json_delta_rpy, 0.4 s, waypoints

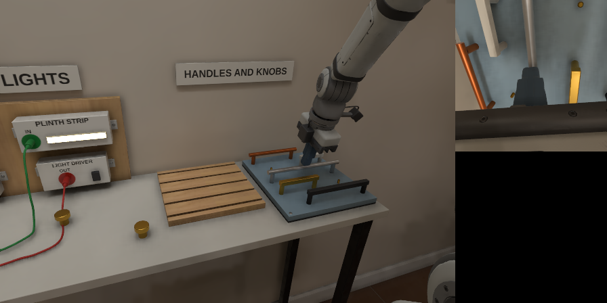R 493 -260 72, 25 -8 -96, -92 30 -27, 0. Camera 96 317 412, 71 -55 -43, -60 -80 3

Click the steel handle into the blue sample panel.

{"arm": {"position": {"x": -0.2, "y": 0.3, "z": -15.8}, "rotation": {"roll": 0.0, "pitch": -0.1, "yaw": 0.0}}}
